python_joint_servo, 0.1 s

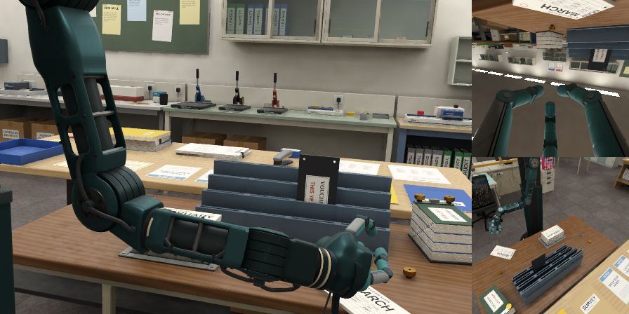R joints 75 10 79 63 -42 -137, 404 -400 165, 100 0 0, 0 87 50, 26, tips 0 -21 152, 18 11 153, -19 11 152. Torso joints 700. Base. Camera -365 -680 461, 79 58 -19, 60 -80 4
arm.servo_j([1.303, 0.167, 1.374, 1.104, -0.726, -2.389])
arm.gripper.move(0.026)
arm.move_thumb(0.000, -0.021, 0.152)
arm.move_index(0.018, 0.011, 0.153)
arm.move_middle(-0.019, 0.011, 0.152)
torso.move(0.700)
base.move(0.000, 0.000, 0.000)

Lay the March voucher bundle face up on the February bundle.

arm.servo_j([1.303, 0.165, 1.393, 1.087, -0.733, -2.367])
arm.move_index(0.018, 0.010, 0.152)
arm.move_middle(-0.018, 0.011, 0.152)
torso.move(0.675)
